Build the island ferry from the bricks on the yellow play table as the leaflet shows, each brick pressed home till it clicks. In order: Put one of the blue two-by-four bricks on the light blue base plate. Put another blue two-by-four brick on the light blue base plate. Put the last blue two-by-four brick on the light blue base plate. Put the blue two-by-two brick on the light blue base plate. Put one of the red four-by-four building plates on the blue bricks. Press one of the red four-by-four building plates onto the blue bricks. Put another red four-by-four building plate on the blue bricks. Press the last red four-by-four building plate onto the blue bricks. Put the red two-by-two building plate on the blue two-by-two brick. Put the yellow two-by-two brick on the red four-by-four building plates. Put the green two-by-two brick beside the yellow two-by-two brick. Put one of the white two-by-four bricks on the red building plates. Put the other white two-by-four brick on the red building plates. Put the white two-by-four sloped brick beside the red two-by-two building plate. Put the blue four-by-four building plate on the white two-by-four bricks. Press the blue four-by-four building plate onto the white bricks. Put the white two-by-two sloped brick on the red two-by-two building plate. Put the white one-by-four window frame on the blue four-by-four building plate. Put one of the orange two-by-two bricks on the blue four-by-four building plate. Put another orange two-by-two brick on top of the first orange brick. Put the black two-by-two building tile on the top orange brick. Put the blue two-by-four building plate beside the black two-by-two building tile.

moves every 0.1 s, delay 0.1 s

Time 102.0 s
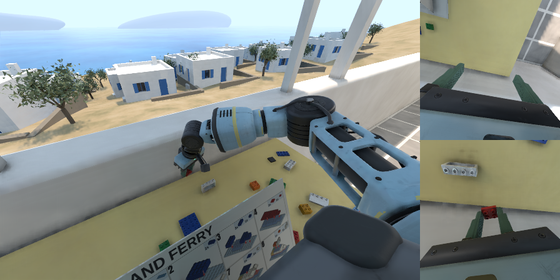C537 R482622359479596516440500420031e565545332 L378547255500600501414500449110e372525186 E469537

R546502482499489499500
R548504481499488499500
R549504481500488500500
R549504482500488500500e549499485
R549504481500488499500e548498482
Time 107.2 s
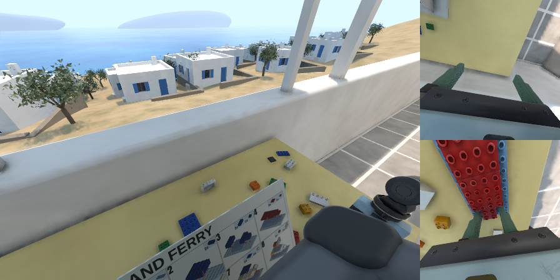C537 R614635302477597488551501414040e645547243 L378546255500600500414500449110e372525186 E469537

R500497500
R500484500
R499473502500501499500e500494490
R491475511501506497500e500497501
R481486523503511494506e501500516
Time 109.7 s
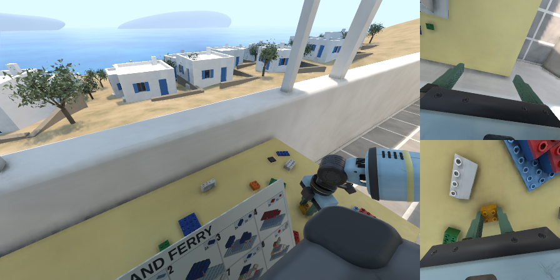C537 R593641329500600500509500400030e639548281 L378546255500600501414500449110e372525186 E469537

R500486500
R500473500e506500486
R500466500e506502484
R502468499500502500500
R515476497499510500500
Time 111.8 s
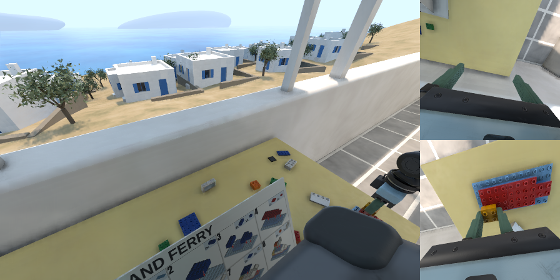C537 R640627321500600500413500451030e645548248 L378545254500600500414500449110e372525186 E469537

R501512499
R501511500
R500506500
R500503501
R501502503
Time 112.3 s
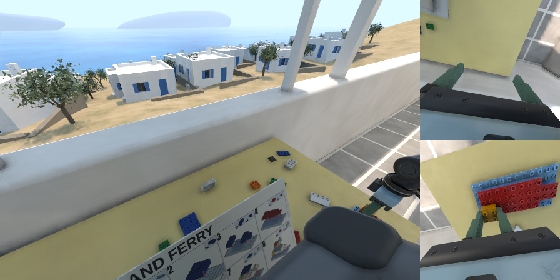C537 R640630321500600500413500451030e645549249 L378545254500600501414500449110e372525186 E469537

R500502503499500500500
R498501501
R498501498
R500501496
R501506497
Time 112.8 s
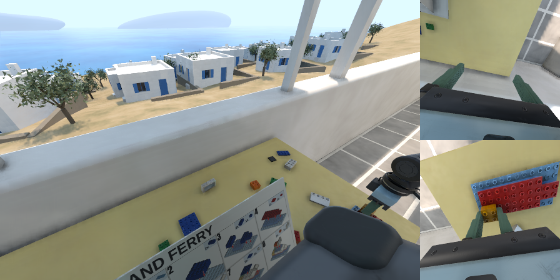C537 R640631321500600500413500451030e645549250 L378545254500600500414500449110e372525186 E469537

R501510499
R501509500
hold
hold
R501504499
R501502500500500500510
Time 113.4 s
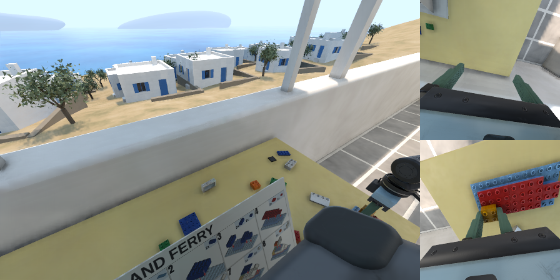C537 R640632321500600500413500451030e645549251 L378545254500600501414500449110e372525186 E469537

R501501500500500500509
hold
hold
R499496500e500502497
R499480500e500500494
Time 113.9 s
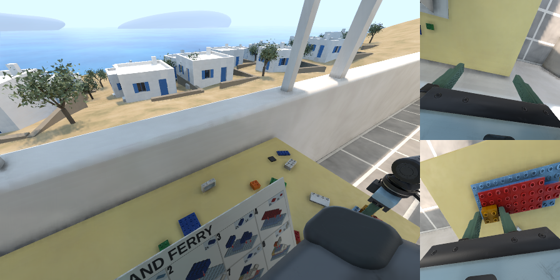C537 R640632321500600500413500451039e645549250 L378545254500600501414500449110e372525186 E469537

R498465500500499500500e500496492
R485469502500496500500
R469482506500492500506
R456494510499488500500
R448501511499487500500
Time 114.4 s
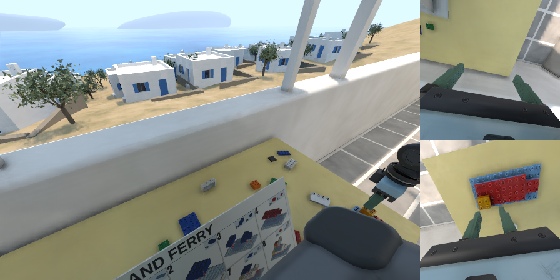C537 R631619323501600500417501444045e645546251 L378545254500600501414500449110e372525186 E469537

R444503511500486500500e498504528
R444503510500486500500
R445503511500486500500
R445504511500486501500
R445503511500486501500
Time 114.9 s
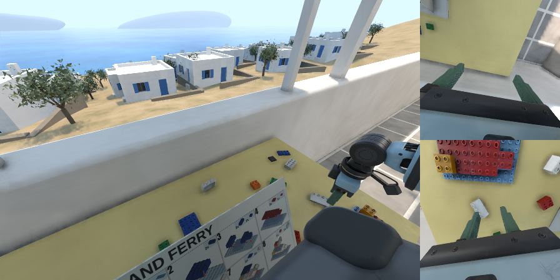C537 R601621329501600500435500424045e642546271 L378545254500600500414500449110e372525186 E469537

R444503511500486500500
R444503511500486500500
R444503511500486501500
R444503510500486501500
R448503508500487500500
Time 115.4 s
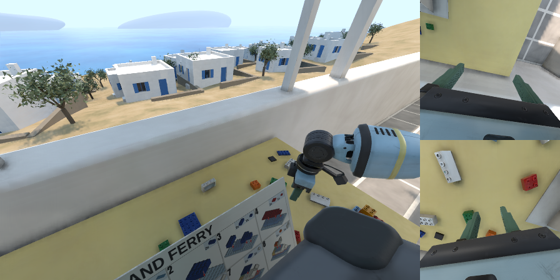C537 R571623335500600500457500410045e630547296 L378545254500600500414500449110e372525186 E469537

R468502505501492500500
hold
hold
hold
R500500500
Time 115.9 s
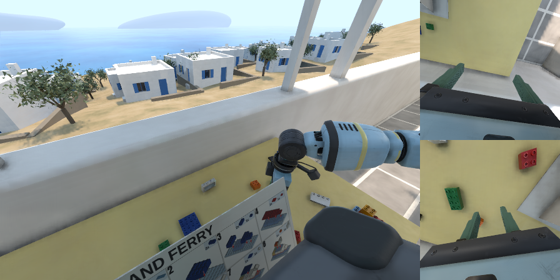C537 R560623337500600500466500406045e625548303 L378545254500600501414500449110e372525186 E469537

hold
Re500496502
hold
R500499501
R501500500e499495501 Le501500500
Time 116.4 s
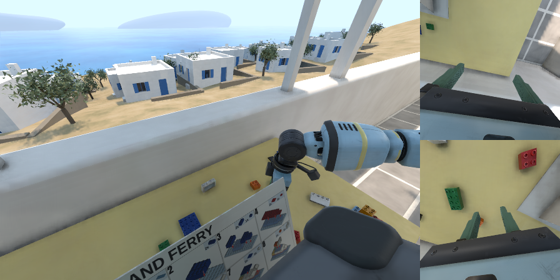C537 R560624337500600500466500406045e625547303 L378545254500600501414500449110e372525186 E469537

Re499493502
hold
Re499495503
hold
R500499501e498494502 Le500501500
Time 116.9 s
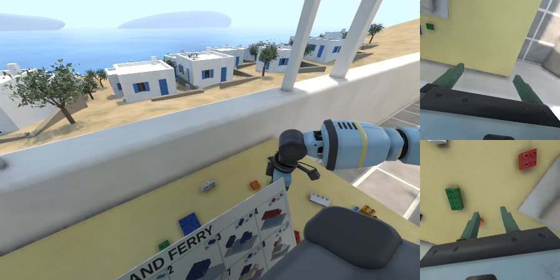C537 R560624337500600500466500406045e624545304 L378545255500600501414500449110e372525186 E469537

R501500500e498494503
Re498492502 Le500501500
hold
hold
R501500500
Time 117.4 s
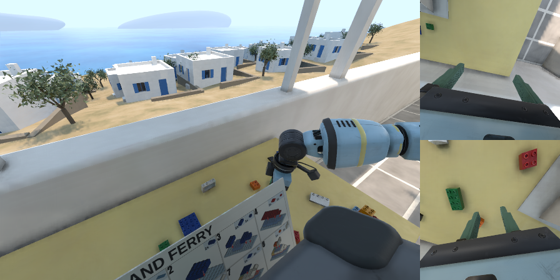C537 R560624337500600500466500406045e624542304 L378546255500600500414500449110e372525186 E469537

hold
hold
R496500500500499499500
R476501499500494499500
R454503497500488500500e463487534
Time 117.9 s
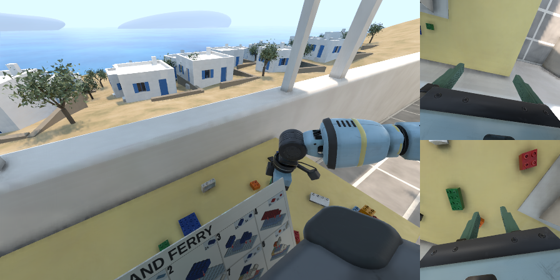C537 R558624337501600500467500405045e620540308 L378545255500600501414500449110e372525186 E469537

R444504491500486500500e458495535
R444504485500486500500e459505530 Le500501501
R446503480500486501500e459509525
R448503476499485501500e458506523
R450504474500486501500e452502521
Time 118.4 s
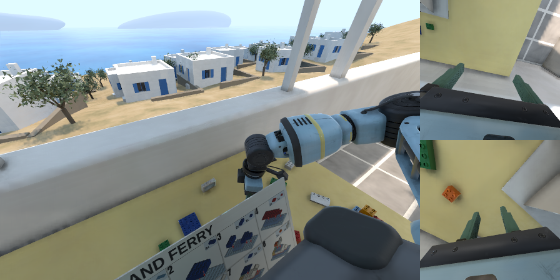C537 R530626330501600500493500400045e597540324 L378545254500600501414500449110e372525186 E469537

R450504473500486500500
R450503473500486500500
R450502474500486501500
R450504473500486501500e444502507
R451504473500486500500e443501503
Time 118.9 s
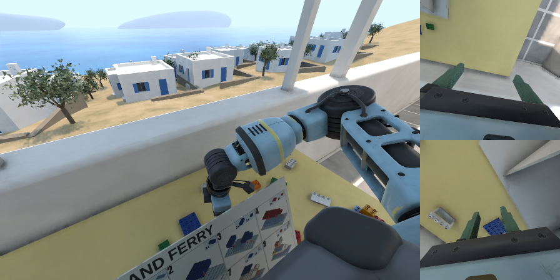C537 R503627316500600500520500402045e568540332 L378544254500600500414500449110e372524186 E469537

R450503473500486500500e444504499
R451504473500486500500e446507495
R450503473500486501500e447507491
R452503474500486501500e450508488
R460503478500488501500e460506488
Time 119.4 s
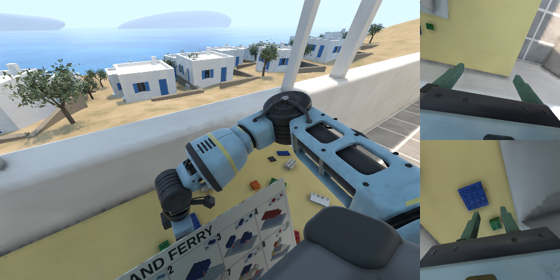C537 R475630302500600500545500410045e538544329 L378545254500600500414500449110e372525186 E469537

R470502484500492500500e469504489
R483500492500496500500
R495500497
hold
hold
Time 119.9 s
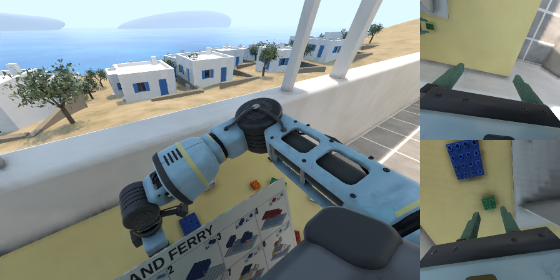C537 R465630296500600500554500416045e529545326 L378545254500600500414500449110e372525186 E469537

R504506503
R507512505
R506514504
R502513502
R500515500
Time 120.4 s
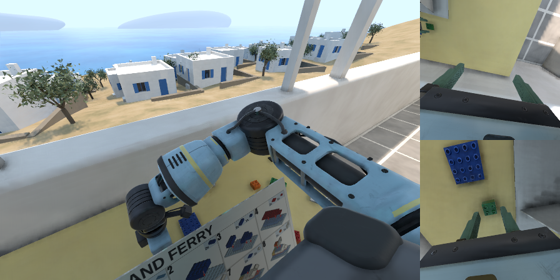C537 R467635297500600500554500416045e531548326 L378545254500600500414500449110e372525186 E469537

R500515500
R500510500
R500504500
R500502500
hold
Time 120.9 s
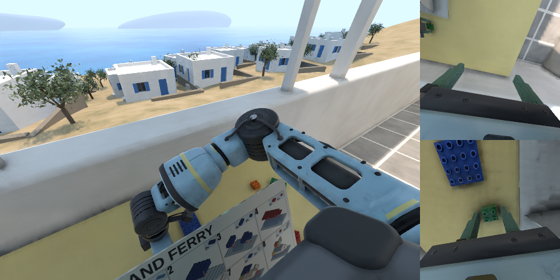C537 R467640297500600500553500415045e530551326 L378545254500600500414500449110e372525186 E469537

hold
R500500500500500500460
R500499500500500500460
R500499500500500500460
R500500500
hold
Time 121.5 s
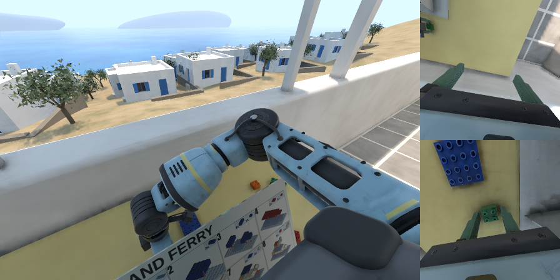C537 R467640298500600500553500415045e530551326 L378545254500600501414500449110e372525186 E469537

hold
R500500500500500500466
hold
R500496500
R500477500e503483502
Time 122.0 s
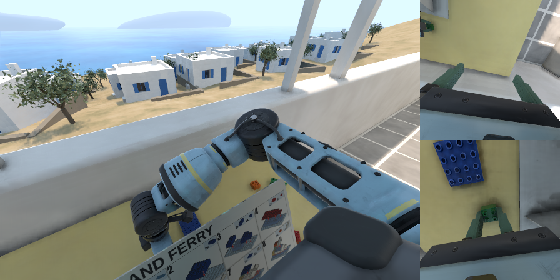C537 R467639297500600500553500415030e530551326 L378545254500600500414500449110e372525186 E469537

R502459501500501500500e508472504
R513463508500504500500e518475507
R526480516500507500500e530486510
R537493525499511500500e543492512
R542497529499513500500e547494510
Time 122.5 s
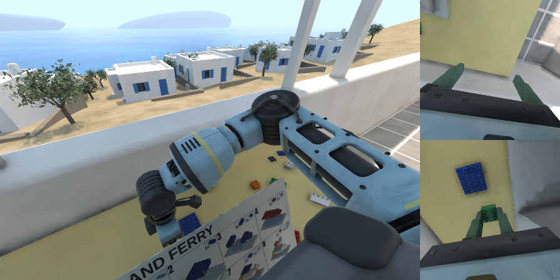C537 R477626304499600500545500410030e543541330 L378545254500600501414500449110e372525186 E469537

R546499531500513500500e552495508
R546500530500513499500
R546499530500513499500
R546499529500513500500
R547499528500513500500e552497494
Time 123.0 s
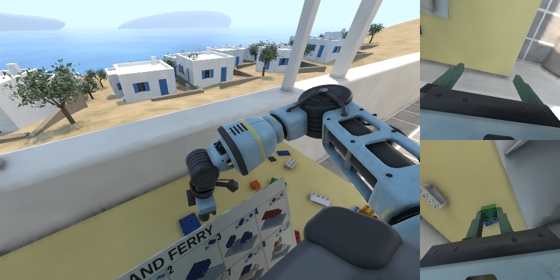C537 R502625320499600500521500402030e572540331 L378545254500600501414500449110e372525186 E469537

R547499527500513500500e549497490 Le500500500
R548499525500513499500e550500487
R549499525500513499500e548500484
R551501523500513499500e547503481
R550498522500513500500e545505478
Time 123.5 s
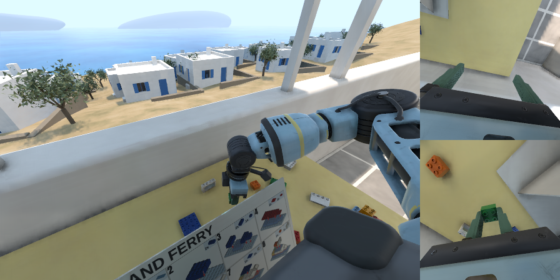C537 R528625333500600500497500400030e598540324 L378545254500600500414500449110e372525186 E469537

R551499519500513500500e544505475
R552499516500513500500
R552499511500513500500
R554500505500514499500
R554499499500514499500
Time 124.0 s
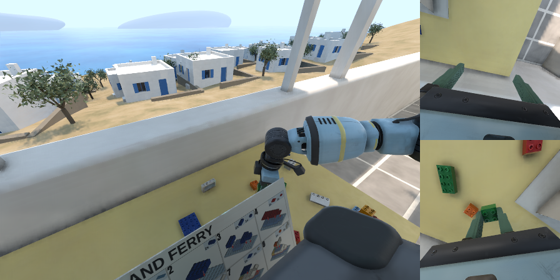C537 R556624340500600500472499404030e621545307 L378545254500600501414500449110e372525186 E469537

R553499493500513500500
R553499488500513500500
R553500485500513500500e530518448
R552500484500513500500
R551500484500513500500
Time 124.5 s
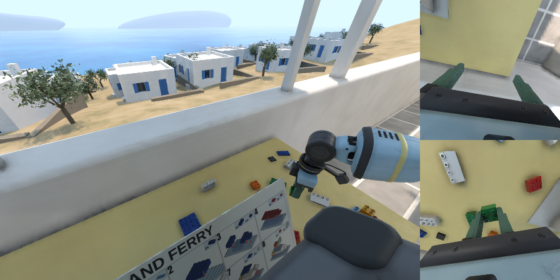C537 R585623333499600500449500414030e638553281 L378545254500600500414500449110e372525186 E469537

R552499483499513499500
R552499484499513499500
R552500484500513499500e508508455
R552500484500513500500e505508457
R552500484500513500500e502507462
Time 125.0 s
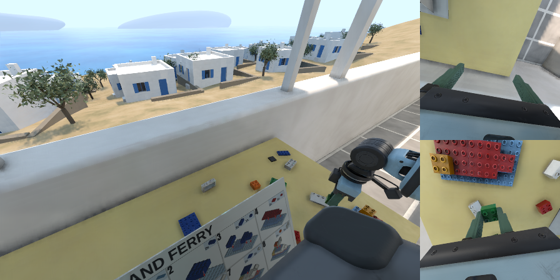C537 R613623324499600500430499429030e644557255 L378545254500600500414500449110e372525186 E469537

R552500484500513500500e501503464
R553500483500513499500e499503470
R550500484500513499500e499500474
R541500487500511500500e499499482
R531500491500508500500e499501488 Le500499499
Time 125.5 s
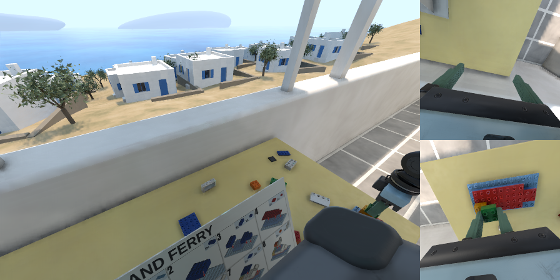C537 R639622315499600500415499447030e644557240 L378544254500600500414500449110e372525186 E469537

R517499495
hold
R500501500
hold
R500501500
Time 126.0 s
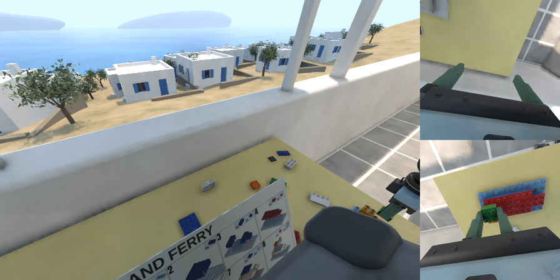C537 R644622314500600500413500450030e643558238 L378545254500600500414500449110e372525186 E469537

R500507499
R501513498
R501516500500501499500
R500516501
R499512502500500500500
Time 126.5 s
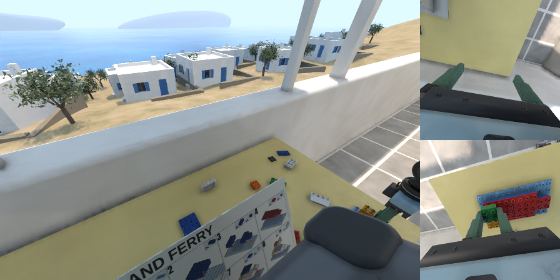C537 R644629314501600500413500451030e643559239 L378545254500600501414500449110e372525186 E469537

R499507502e499506502
R498502502
R498501500
R498501498
R499501497
